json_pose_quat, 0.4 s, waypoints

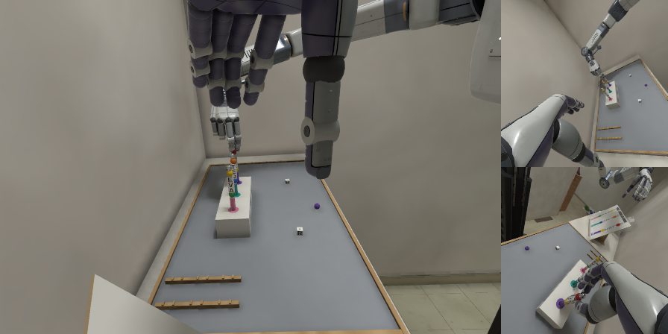R 561 -339 188, 0 1 -100, -16 99 1, 20, tips 15 29 124, 24 64 125, 6 65 125, -10 40 66, -22 40 59. L 479 150 364, 11 -23 -97, -40 88 -26, 96, tips 15 12 123, 21 -106 124, 4 -106 125, -13 -107 122, -28 -104 102. Base. Camera 493 349 408, 3 -92 -39, -100 -1 -7
{"right": {"position": [0.561, -0.339, 0.188], "rotation": [0.001, -0.078, 0.997, 0.003], "gripper": 0.020, "thumb": [0.015, 0.029, 0.124], "index": [0.024, 0.064, 0.125], "middle": [0.006, 0.065, 0.125], "ring": [-0.010, 0.040, 0.066], "little": [-0.022, 0.040, 0.059]}, "left": {"position": [0.479, 0.150, 0.364], "rotation": [0.029, -0.210, 0.969, -0.125], "gripper": 0.096, "thumb": [0.015, 0.012, 0.123], "index": [0.021, -0.106, 0.124], "middle": [0.004, -0.106, 0.125], "ring": [-0.013, -0.107, 0.122], "little": [-0.028, -0.104, 0.102]}, "base": [0.000, 0.000, 0.000]}

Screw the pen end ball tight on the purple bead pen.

{"right": {"position": [0.563, -0.338, 0.188], "rotation": [0.000, -0.504, 0.864, 0.002], "gripper": 0.015, "thumb": [0.015, 0.033, 0.124], "index": [0.024, 0.060, 0.125], "middle": [0.006, 0.060, 0.125], "ring": [-0.010, 0.040, 0.065]}, "left": {"position": [0.479, 0.151, 0.363], "rotation": [0.029, -0.210, 0.969, -0.126]}}
